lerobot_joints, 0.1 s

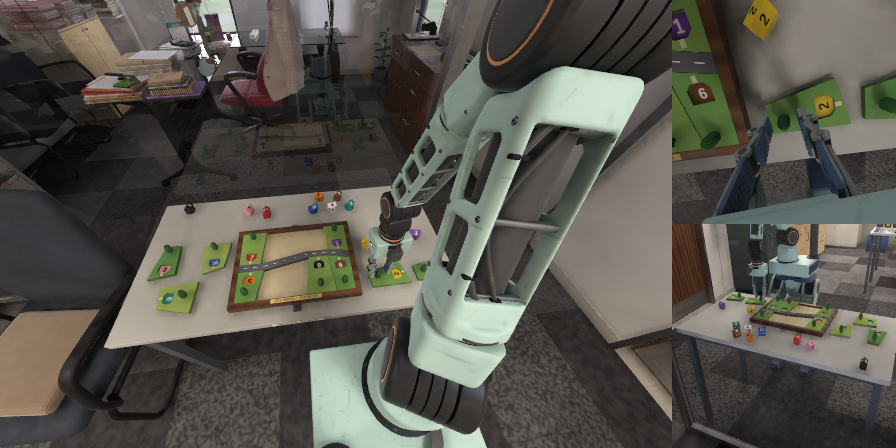R joints 27 22 18 142 -19 18 1, 323 -49 776, 0 1 -100, 12 -99 -1, 38. Torso joints 281. Base. Camera -4 126 1412, 63 -8 -77, -12 -99 0
{"j1.pos": 26.5, "j2.pos": 21.7, "j3.pos": 17.7, "j4.pos": 141.7, "j5.pos": -18.7, "j6.pos": 18.5, "j7.pos": 0.9, "grip.pos": 27, "t1.pos": 280.9, "forward.pos": 0.0, "left.pos": 0.0, "turn_left.pos": 0.0}

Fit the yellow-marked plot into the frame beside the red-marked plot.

{"j1.pos": 24.7, "j2.pos": 23.3, "j3.pos": 15.9, "j4.pos": 141.8, "j5.pos": -20.2, "j6.pos": 16.7, "j7.pos": 2.3, "grip.pos": 27, "t1.pos": 280.9, "forward.pos": 0.0, "left.pos": -0.1, "turn_left.pos": 0.0}
